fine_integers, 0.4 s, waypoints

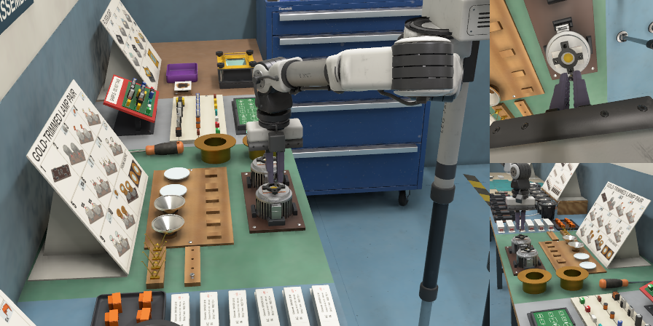R 571 10 110, -1 -1 -100, -100 2 1, 8. Base. Camera 766 1242 741, -10 -90 -43, -99 12 -2
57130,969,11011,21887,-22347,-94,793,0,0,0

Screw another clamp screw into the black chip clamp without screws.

57182,930,10819,22575,-21648,-69,0,17,0,1
